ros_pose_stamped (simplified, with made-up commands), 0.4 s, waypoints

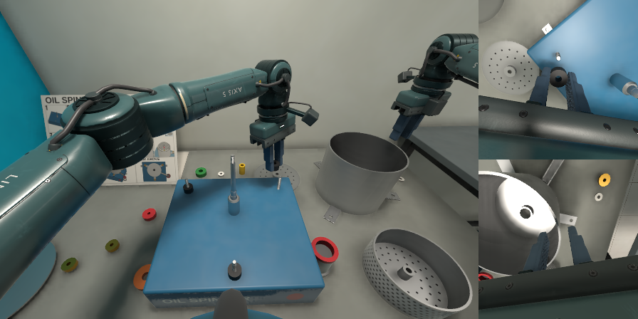R 572 -474 203, 0 0 -100, 22 -98 0, 30. L 499 -106 169, -13 -11 -99, -64 77 0, 24. Base. Head -2 38. Camera 115 -3 484, 79 -3 -62, -3 -100 0
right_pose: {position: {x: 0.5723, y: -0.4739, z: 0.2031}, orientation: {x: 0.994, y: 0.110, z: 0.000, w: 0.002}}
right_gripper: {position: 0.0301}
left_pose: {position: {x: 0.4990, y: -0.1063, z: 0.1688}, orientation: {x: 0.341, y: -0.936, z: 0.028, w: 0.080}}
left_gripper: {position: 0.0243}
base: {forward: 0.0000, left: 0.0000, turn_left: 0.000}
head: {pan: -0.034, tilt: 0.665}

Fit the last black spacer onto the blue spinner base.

right_pose: {position: {x: 0.5725, y: -0.4735, z: 0.2032}, orientation: {x: 0.994, y: 0.110, z: 0.000, w: 0.002}}
left_pose: {position: {x: 0.4978, y: -0.1112, z: 0.1628}, orientation: {x: 0.340, y: -0.937, z: 0.029, w: 0.080}}
left_gripper: {position: 0.0165}
base: {forward: 0.0000, left: 0.0001, turn_left: 0.000}
head: {pan: -0.033, tilt: 0.665}
